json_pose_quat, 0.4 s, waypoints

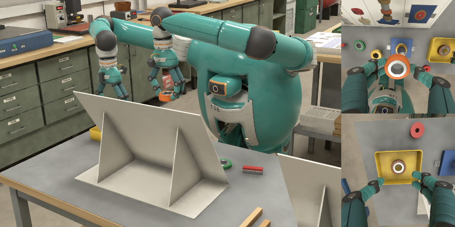R 429 -300 120, 1 1 -100, 0 100 1, 59, tips 0 -39 145, 12 37 146, -12 38 146. L 423 -65 203, 0 1 -100, -1 -100 -1, 46, tips 0 31 145, 12 -31 146, -12 -32 146. Base. Camera 1498 726 637, -76 -55 -35, -57 82 -5
{"right": {"position": [0.429, -0.300, 0.120], "rotation": [0.004, -0.001, 1.000, 0.004], "gripper": 0.059, "thumb": [0.000, -0.039, 0.145], "index": [0.012, 0.037, 0.146], "middle": [-0.012, 0.038, 0.146]}, "left": {"position": [0.423, -0.065, 0.203], "rotation": [0.005, -1.000, 0.004, 0.000], "gripper": 0.046, "thumb": [0.000, 0.031, 0.145], "index": [0.012, -0.031, 0.146], "middle": [-0.012, -0.032, 0.146]}, "base": [0.000, 0.000, 0.000]}

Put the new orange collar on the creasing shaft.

{"right": {"position": [0.429, -0.299, 0.120], "rotation": [0.003, 0.002, 1.000, 0.005], "middle": [-0.012, 0.037, 0.146]}, "left": {"position": [0.426, -0.079, 0.193], "rotation": [0.000, -1.000, 0.000, 0.000], "gripper": 0.031, "thumb": [0.000, -0.001, 0.133], "index": [0.012, -0.006, 0.139], "middle": [-0.012, -0.004, 0.138]}}
